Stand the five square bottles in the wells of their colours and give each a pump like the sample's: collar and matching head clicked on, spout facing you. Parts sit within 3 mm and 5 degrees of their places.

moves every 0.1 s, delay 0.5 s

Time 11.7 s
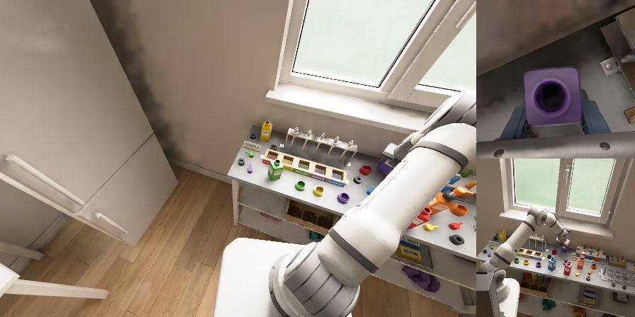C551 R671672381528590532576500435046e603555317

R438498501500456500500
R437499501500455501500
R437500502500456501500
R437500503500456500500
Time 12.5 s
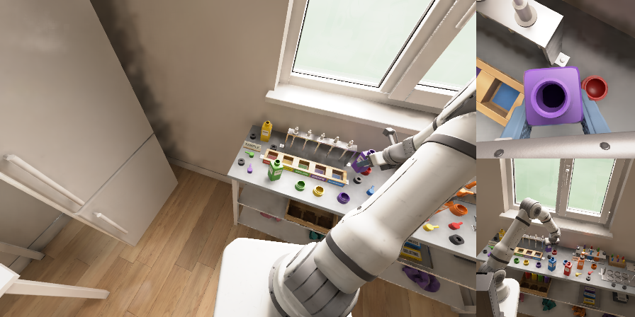C551 R629662374484591539593500538046e592540310

R480507501500484500500
R491505500
R497502500500498500500
hold
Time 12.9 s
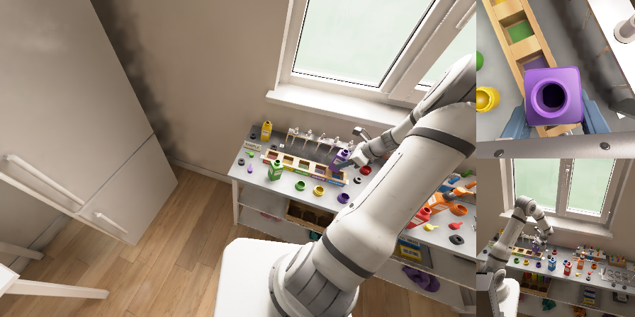C551 R607663376467591526560499580046e586539315

hold
R500503500
R500506500
R500507501
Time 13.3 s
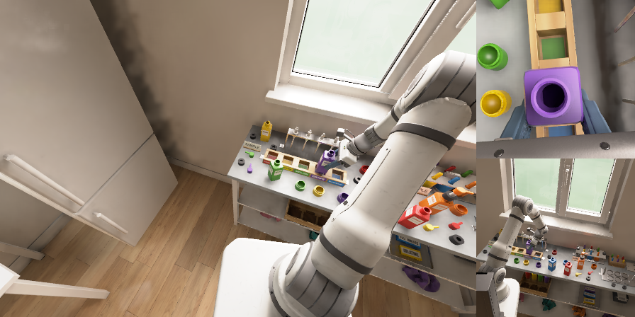C551 R596665376461591515536500593046e583541320

R500506501
R500504499
R501502497
R501501499
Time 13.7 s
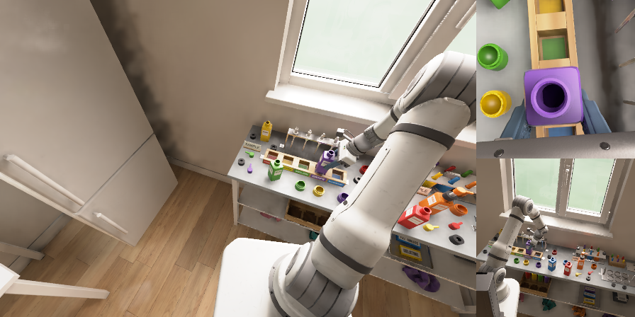C551 R596666377461591515536500593046e584542320

R499502502
R500507502
R500512499
R501513498
